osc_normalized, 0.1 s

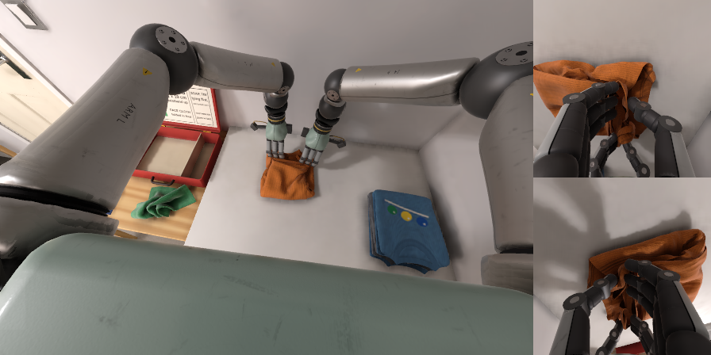R 575 -101 55, -13 12 -98, -98 15 14, 10, tips 0 -17 146, 23 13 147, 0 11 146, -23 12 147. L 592 20 58, -16 -9 -98, 98 -15 -15, 12, tips 0 16 145, 23 -14 147, 0 -14 147, -23 -14 146. Base. Camera 124 7 651, 50 6 -86, 12 -99 0

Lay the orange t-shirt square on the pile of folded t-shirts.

[0.009, -0.001, 0.002, -0.013, -0.034, 0.012, 0.80, 0.000, 0.012, -0.005, 0.000, -0.009, -0.002, 0.000, -0.010, -0.005, 0.000, 0.000, 0.000, 0.012, 0.000, 0.003, -0.010, -0.037, 0.014, 0.74, 0.000, -0.013, -0.001, 0.000, 0.010, -0.001, 0.000, 0.006, 0.000, 0.000, 0.000, 0.000, 0.000, 0.000, 0.000]
